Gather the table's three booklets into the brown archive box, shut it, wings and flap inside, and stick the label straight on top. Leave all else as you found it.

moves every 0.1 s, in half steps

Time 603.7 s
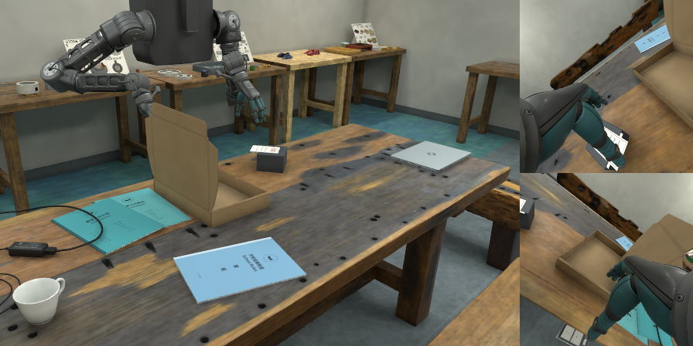C522 R412636665501600500569500428096t515488623i521606624m504606625r487607622e307589710 L492621699501600500431501572096t515512623i521394624m504394625r487393622e476622793

Rt500501500i500499500m500499500r500499500 Lt500499500i500501500m500501500r500501500
R493502504506500505500t500505501i500495501m500495500r500495500 L492502500t500489501i500512501m500512500r500512500e506498500
R481506514516502512500i500494501 L481506499500498500500t500488501i500514501r500512500e517498501
R457512517534508523500t500504501m500495500r500495500 L461514497500494500500t500486501i500513500m500512500r500512500e508498500
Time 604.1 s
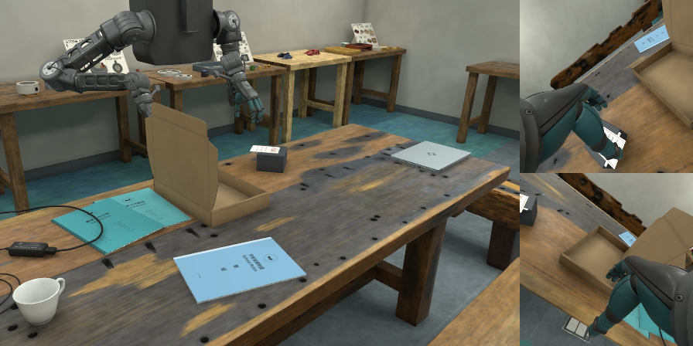C522 R409637668495600508568509427093t515493624i521600625m504602625r488602622e307588709 L489621699501600500430501571080t515501624i521407625m504405625r488404622e477621794

R430516517550514533500t500506501i500497500m500499500 L438524496501492502500t500487500i500512500m500512500r500512500e482502497
R408512494554518534500t500501500i500499500m500498500 L421528495501492502500t500488500i500512500m500512500r500512500e477502494
R398506460550522527500i500501500 L415530494502490501500t500488500i500512500m500512500r500512500e487500491
R417500421535518512500 L417530496502490499500t500489500i500512500m500512500r500512500e496496487
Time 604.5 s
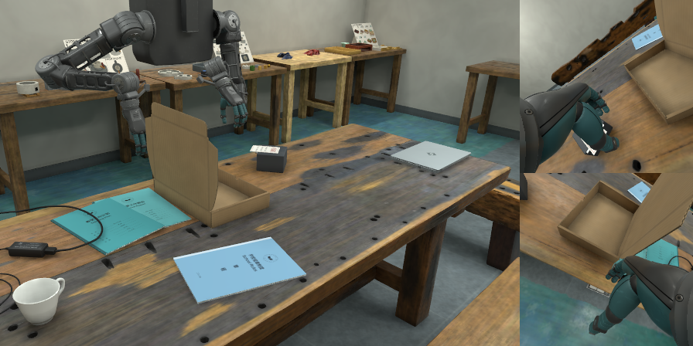C522 R390638665480588543553547429090t515494624i521599625m504599625r488600622e306584704 L473627698500600501425500566050t515486625i521422625m504420625r488420622e474622793

R448496390520506496500 L417528496500490500500t500490500i500505500m500511500r500510500e501494483
R486492372501492483500 L416528498501490502500t500498500i500504500m500505500r500505500e506492477
R518490367491482476500 L416528498501490502500t500498500m500503500r500503500e506488471
R538484369482472474500 L416528498500490500500t500498500i500503500e502486466
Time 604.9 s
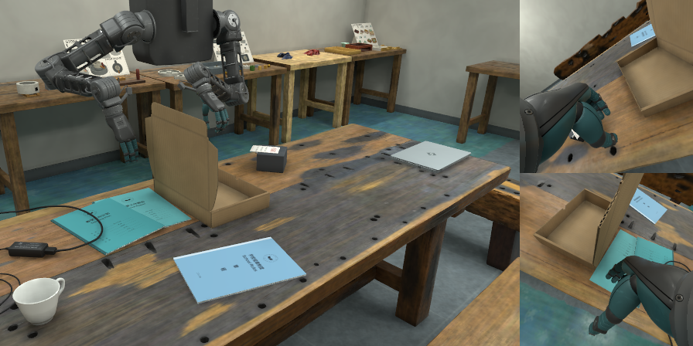C522 R389637639487589543563541434091t515494624i521600625m504599625r488600622e310583695 L456633697500600500420500561037t515480625i521428625m504428625r488427622e475620788

R546478369476468476500 L418528500500490500500t501488498i500507499m500504499e498486465
R547474371470466478500e545496436 L431524500500492500500t500495499i500503499m500502499e498486467
R547468373468466478500 L448516501500494500500t500501500i500498500m500499500e501488470
R547464379465466481500 L471510502e506490479
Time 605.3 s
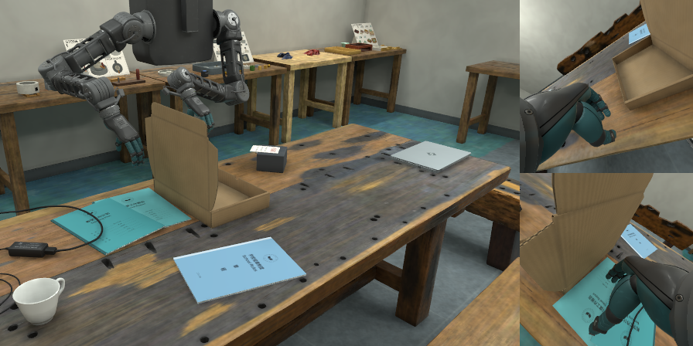C522 R398631612494597523583517446091t515494624i521600625m504599625r488600622e319581681 L443638697501600500417501556030t515475624i521430625m504429625r488428622e475617781

R544460382462468484500 L487504500e510492486
R536466404467472487500 Le510494493
R527476431474480491500
R516488464484488496500
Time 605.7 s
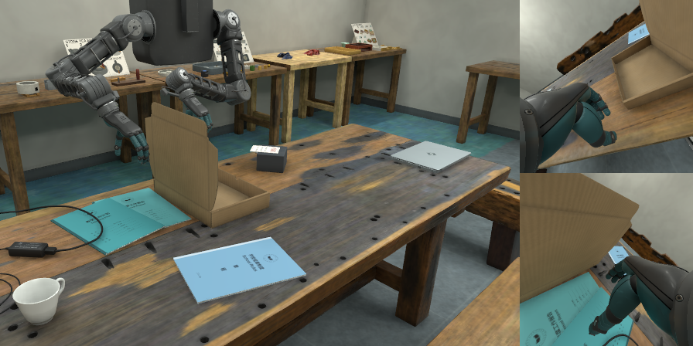C522 R405624593500600501592501460091t515494624i521600625m504599625r488600622e329582672 L442638697500600500417500556033t515477624i521429625m504428625r488428622e476616779

R506494486
R501500498
hold
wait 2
B501500499
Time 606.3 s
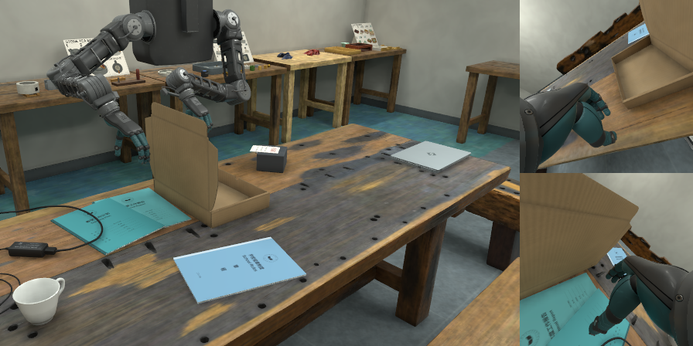C522 R406624592500600500592500461091t515494624i521600625m504599625r488600622e330582672 L442638697500600500417500556033t515477624i521429625m504428625r488428622e476616779

B508500490
B519500475
B532500458
B544501444
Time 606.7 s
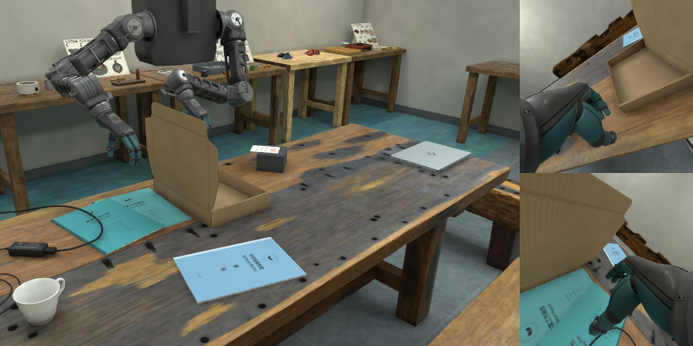C522 R398624588500600500589500455091t515494624i521600625m504599625r488600622e328582672 L441638691500600500421500561033t515477624i521429625m504428625r488428622e481616770

B552504434
B556507429
B556509428
B552510432
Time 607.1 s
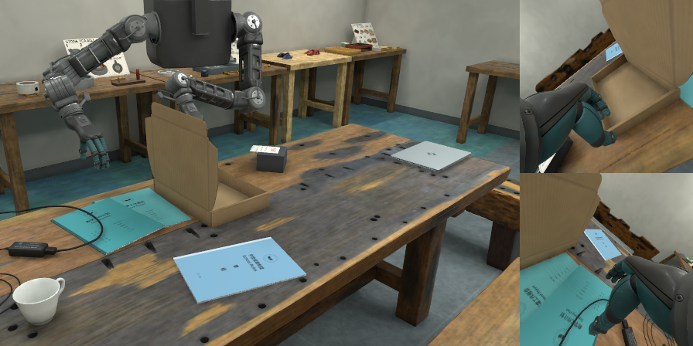C522 R378624579500600500579500438091t515494624i521600625m504599625r488600622e325582675 L440638671501600500435500576033t515477624i521429625m504428625r488428622e494616741

B544511440
B534511453
B522509469
B510504486
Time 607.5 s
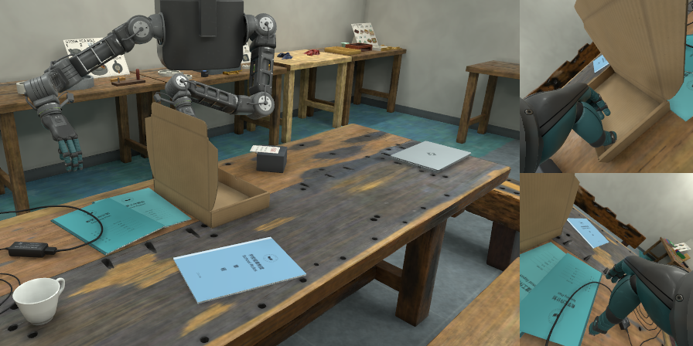C522 R363624576500600500569500428091t515494624i521600625m504599625r488600622e325582679 L439638659501600500446500584033t515477624i521429625m504428625r488428622e502616721

hold
hold
hold
hold
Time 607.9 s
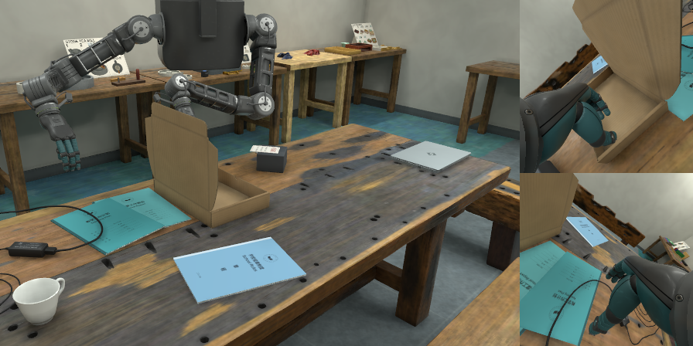C522 R362624577500600500569500427091t515494624i521600625m504599625r488600622e325582679 L438638659500600500446500584033t515477624i521429625m504428625r488428622e502616720

hold
hold
hold
hold
hold
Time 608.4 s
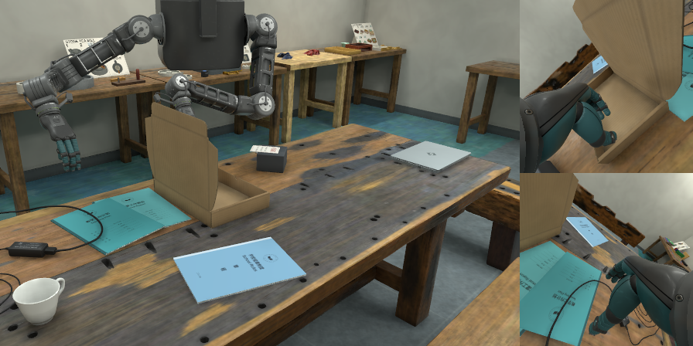C522 R363624577500600500569500427091t515494624i521600625m504599625r488600622e325582679 L438638659500600500446500584033t515477624i521429625m504428625r488428622e502616720

hold
R500504500 L500504500
R500516500e500516500 L500516500e500516500
R500534500e500534500 L500534500e500534500
R501548502e500546500 L501548502e500546500
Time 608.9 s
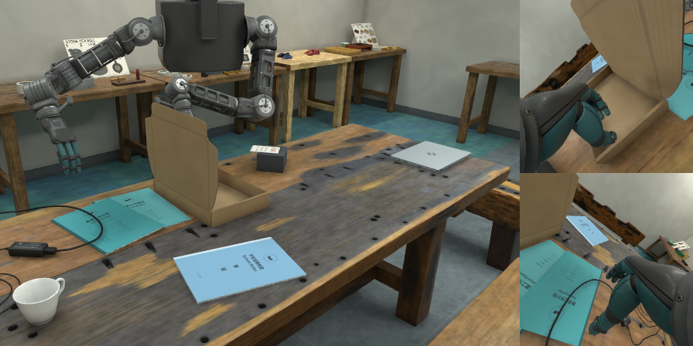C522 R363627576500600500569500427091t515494624i521600625m504599625r488600622e325585679 L438642658500600500446500584033t515477624i521429625m504428625r488428622e502619720

R501550502e500548500 L501550502e501546502
R500548500e500546500 L500548500e501546502
R499538498e499542498 L499538498e499544498
R499520498e498526499 L499520498e499528496
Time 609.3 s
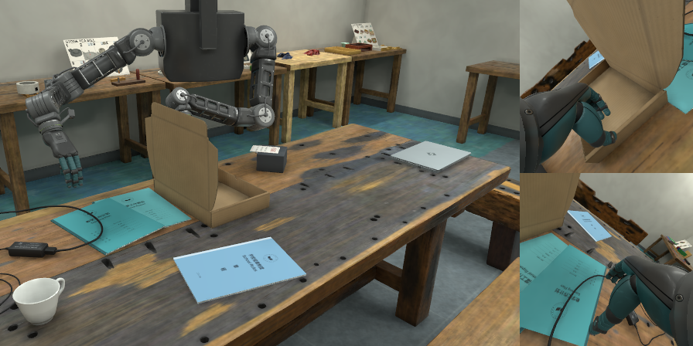C522 R363637577500600500569500427091t515494624i521600625m504599625r488600622e325595679 L438652659500600500446500584033t515477624i521429625m504428625r488428622e502628720

hold
hold
hold
L501502502
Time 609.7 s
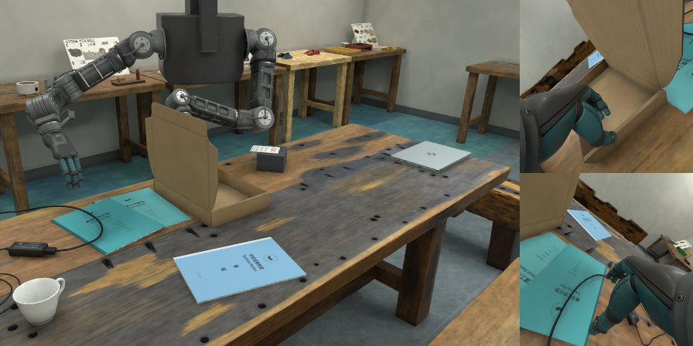C522 R363638576500600500569500427091t515494624i521600625m504599625r488600622e325596679 L438652658500600500446500584033t515477624i521429625m504428625r488428622e502630720

R501502502
L500508500
L499518498e507498496
L498534499e517492487
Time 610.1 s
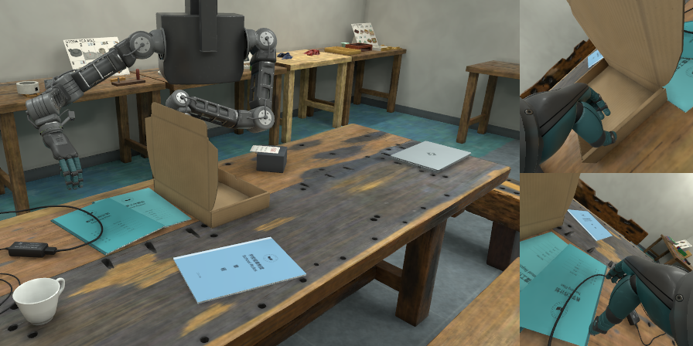C522 R363638577500600500569500427091t515494624i521600625m504599625r488600622e325596679 L438654658500600500446500584033t515477624i521429625m504428625r488428622e502630720

L497548497t500498500i500502500m500502500r500503500e523486478
L499556498500498500500t500496500i500504500m500505500r500505500e523486478
L501556498t500496500i500504500r500505500e519488482
L500544500t500496500i500504500m500505500r500505500e513492488
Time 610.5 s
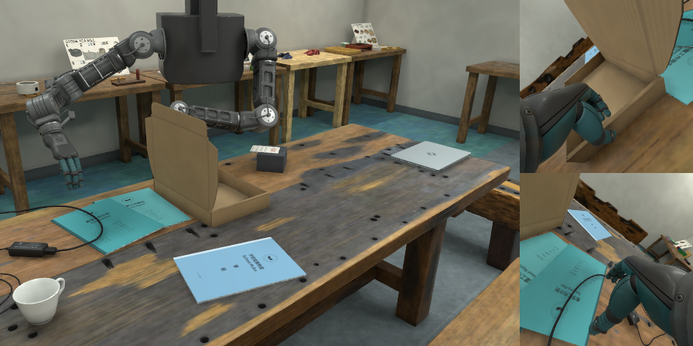C522 R363638577500600500569500427091t515494624i521600625m504599625r488600622e325596679 L438664658501600500446500584026t515474624i521432625m504432625r488433622e506627716

L500528500t500497500i500504500m500505500r500505500
L500514500t500497500i500504500r500503500
L500506500t500499500i500501500m500501500
Lt500489497i500506498m500503499
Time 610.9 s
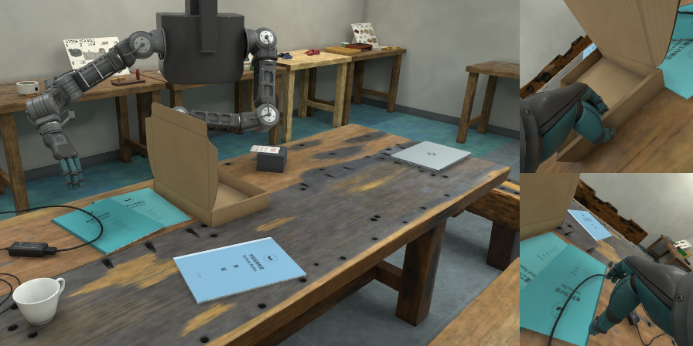C522 R363638577500600500569500427091t515494624i521600625m504599625r488600622e325596679 L438668658500600500446500584019t516471624i521436625m504437625r488437622e507627715

Lt500499500i500501500m500501500r500503500
Lt501490497i500506499m500503499r500505500
Lt502477491i499513496m500507497r500505500
Lt505464481i499521491m500512495
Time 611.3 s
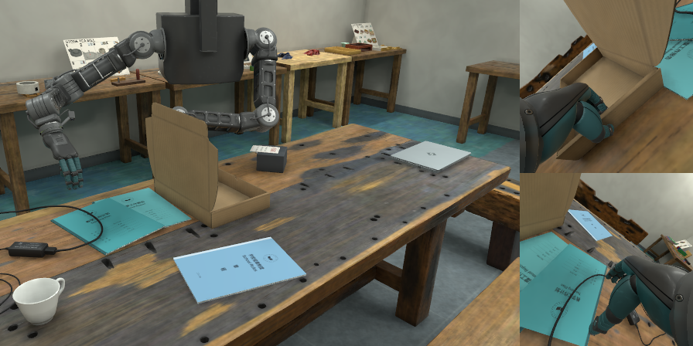C522 R363638577500600500569500427091t515494624i521600625m504599625r488600622e325596679 L438668658500600500446500584006t516462622i521441624m504441624r488441622e507627715

Li499521490
Lt504469482i499523489m501510496r500502500
Lt504469483i499524489m501511496r500503500
Li499525489
Lt504468482
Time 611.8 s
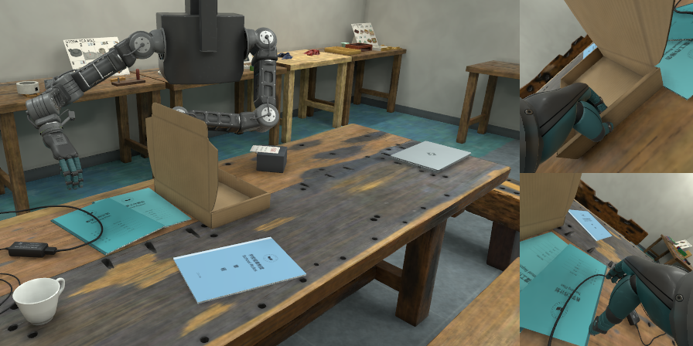C522 R363638577500600500569500427091t515494624i521600625m504599625r488600622e325596679 L438668658500600500446500584003t516460622i521441625m504443624r487444622e507627715

Lr501507497
L505498503498502501500
L512496505495506497500
L526492511492510494500
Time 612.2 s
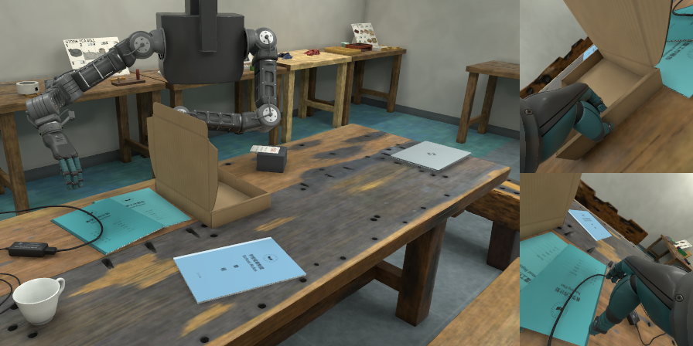C522 R363638577500600500569500427091t515494624i521600625m504599625r488600622e325596679 L439668659502600498448503585003t516461622i520442625m504444624r488446621e509627716

L538486516486514490500
L549482518484518488500
L554482519484522488500
L560484519486524490500e585480506
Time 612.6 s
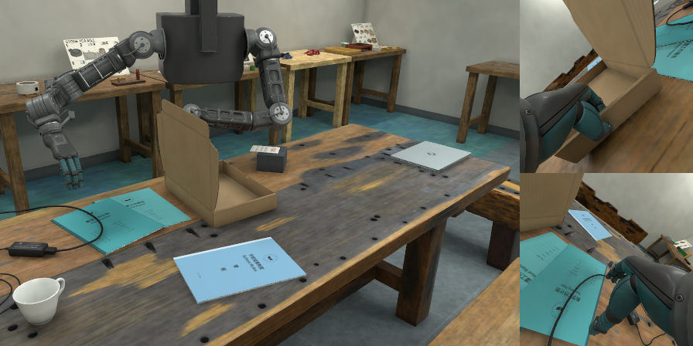C522 R363638577500600500569500427091t515494624i521600625m504599625r488600622e325596679 L449664662508599486461516591002t517460622i520441625m504443624r488446621e521626717

L569484521489528493500e600472512
L582486521494532495500t503469482i499526487m501511494r500504498e618462525
L592488522498536499500e629450538
L596494519500540500500e632434550
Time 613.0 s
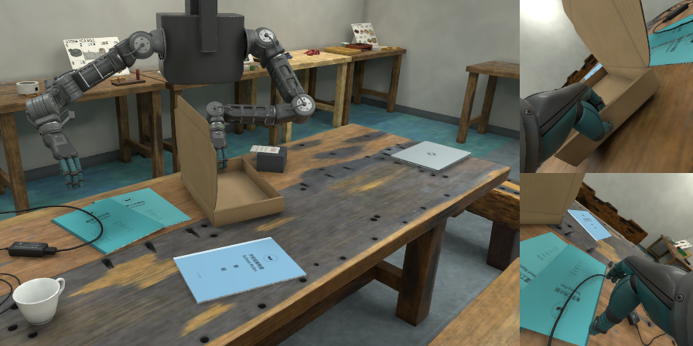C522 R363638577500600500569500427091t515494624i521600625m504599625r488600622e325596679 L466661666507598480484521597002t518459621i521440626m504443624r487446621e544618722

L596496515500540500500e629422561
L595498511500540500500t501470483i498527486r501503499e617414569
L593500510500540500500e602410574
L576500508501534502500
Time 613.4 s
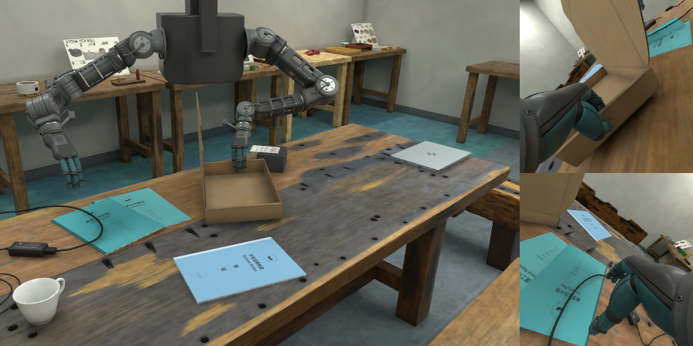C522 R363638577500600500569500427091t515494624i521600625m504599625r488600622e325596679 L486661669501598479513520597002t517459621i521440626m504443624r488446621e568601735

L554498505501524502500
L527498500499514502500
hold
Lt500471484
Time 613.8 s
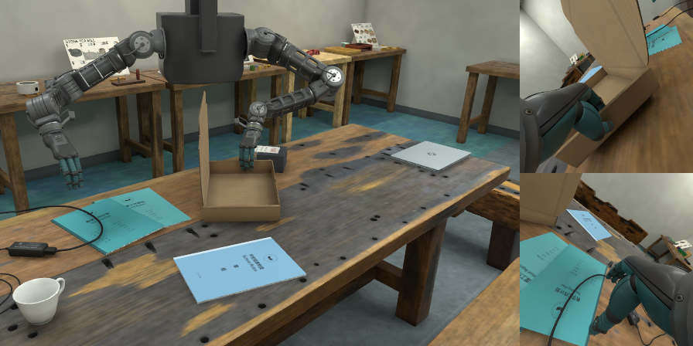C522 R363638577500600500569500427091t515494624i521600625m504599625r488600622e325596679 L491661669498598479521521596002t517459621i521440626m504443624r488446621e575593742

hold
hold
Le498510509
Le494522523
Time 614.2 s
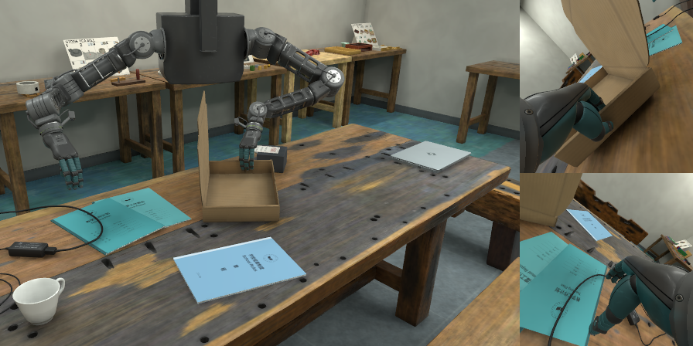C522 R363638577500600500569500427091t515494624i521600625m504599625r488600622e325596679 L491661669499598479521520596002t517459621i521440626m504443624r488446621e575594743

Le490532535
Le486534538
Lm501512493r500502499e486534538
L500500500e484534536
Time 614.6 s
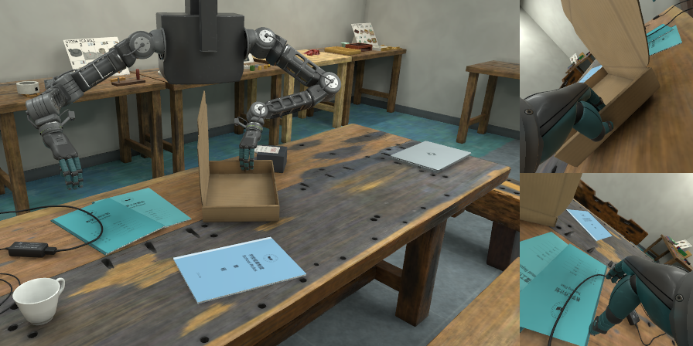C522 R363638577500600500569500427091t515494624i521600625m504599625r488600622e325596679 L491661669499598480521520596002t517459621i521440626m504443624r488446621e572601750

Le482534537
Lt499471484e480534537
Le478534538
Le476532539
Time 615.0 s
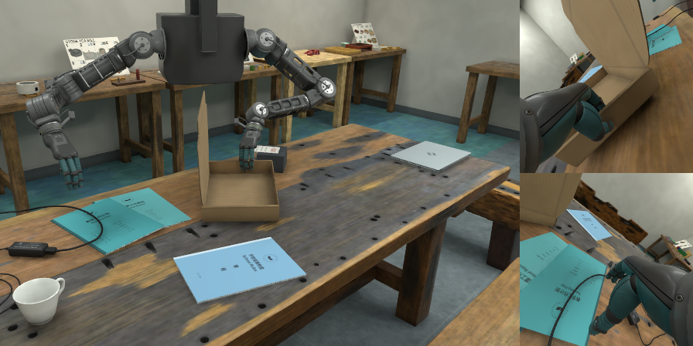C522 R363638577500600500569500427091t515494624i521600625m504599625r488600622e325596679 L491661669499598479521520596002t517459621i521440626m505443624r488446621e569608757

Le474532537
Lt499472485i499528485e471532536
hold
hold
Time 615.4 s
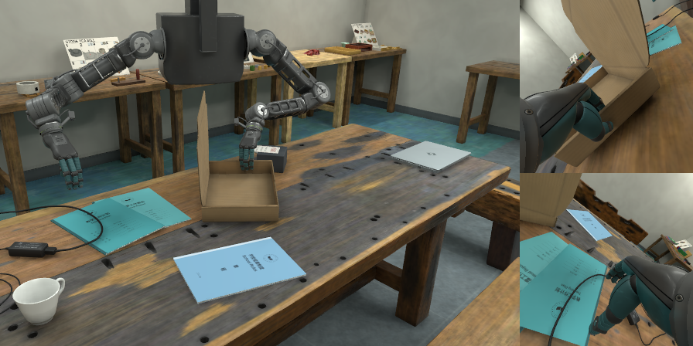C522 R362638577500600500569500427091t515494624i521600625m504599625r488600622e325596679 L490661669499598480521520596002t517459621i520440625m505443624r488446621e564613764

hold
hold
hold
L513500500498506501500
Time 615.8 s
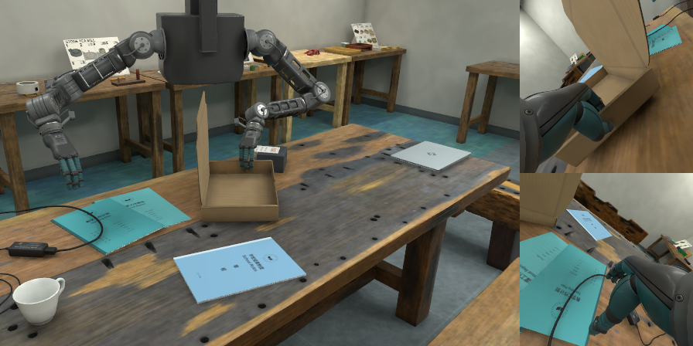C522 R363638577500600500569500427091t515494624i521600625m504599625r488600622e325596679 L491661669499598479521521596002t517459621i520440625m505443624r488446621e564613764

L531500499500514500500
L555500496500526500500
L572500495500536500500t498472486i500528485
L579500493498540501500
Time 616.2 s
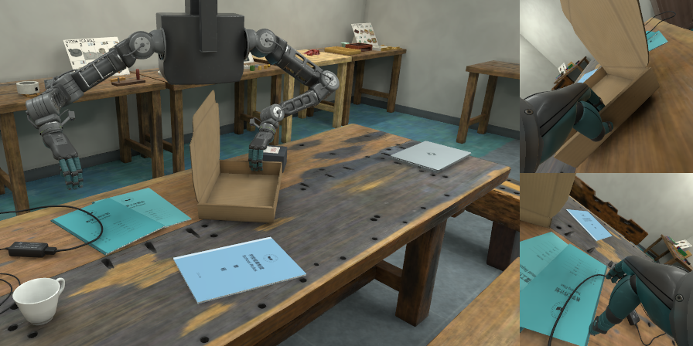C522 R363638577500600500569500427091t515494624i521600625m504599625r488600622e325596679 L502661668495598480540520589002t516459622i520441625m505443624r488446621e572602765

L579500491499540502500
L570498489501534502500
L560498486500528500500
L548498487498526501500
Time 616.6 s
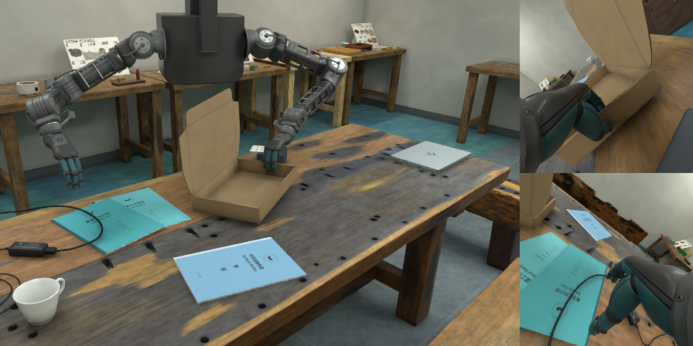C522 R363638577500600500569500427091t515494624i521600625m504599625r488600622e325596679 L516661666491598482560520578002t516460622i520441625m505443624r487446622e580586763

L545500489498524501500
L546500486500524500500e505484488
L547500484501526502500e497506490
L550500479501532502500
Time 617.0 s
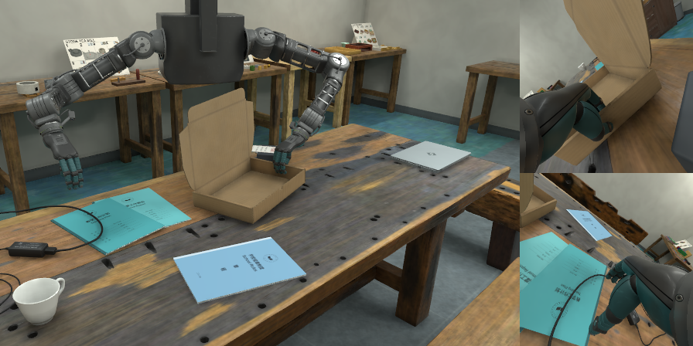C522 R363638577500600500569500427091t515494624i521600625m504599625r488600622e325596679 L525661663488598484572520566002t516460622i520441625m505443624r487446622e581582760

L555500475501538502500
L558500470499542502500
L557504468499544502500
L553510467500544500500m500513492
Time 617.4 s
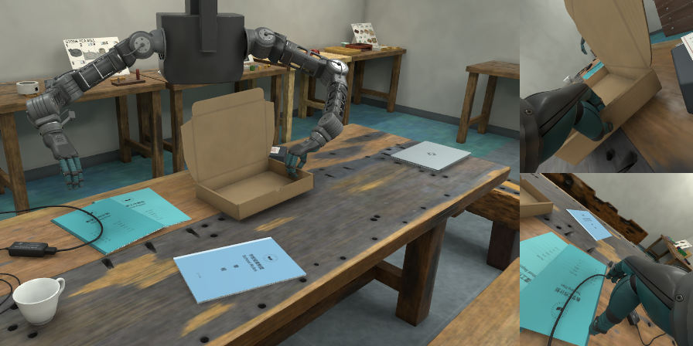C522 R363638577500600500569500427091t515494624i521600625m504599625r488600622e325596679 L537662657483598488588520542002t516460622i520441625m505443624r487446622e579587754

L546512465501542498500
L535514471503536491500
L526518475506528484500
L519520482508524479500
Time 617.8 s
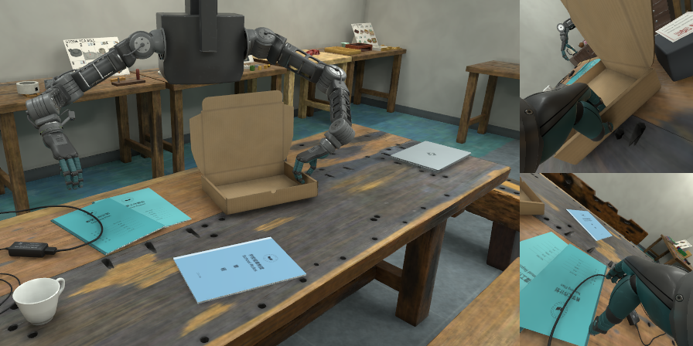C522 R363638577500600500569500427091t515494624i521600625m504599625r488600622e325596679 L544665652488599495597512520002t516460622i520441625m503444624r488446621e575591740

L514520483508520479500
L510514486505516482500
L508510491505510488500e493492471
L505504496502506493500
